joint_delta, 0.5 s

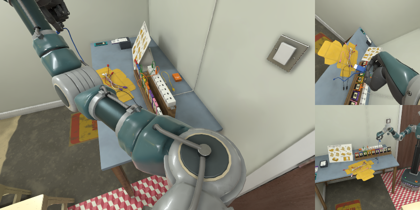R joints 82 13 9 57 -40 -105 6, 651 -438 1307, -17 -19 -97, 65 -76 4, 0, tips 16 38 107, 20 50 108, 7 46 62, -10 43 56, -22 42 50. Torso joints 793. Base. Head -64 47. Camera 89 -76 1514, 29 -61 -73, -90 -43 0

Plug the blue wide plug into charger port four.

R362527478572483520458500t503512493i502489492r500500500l500500500 B500500500
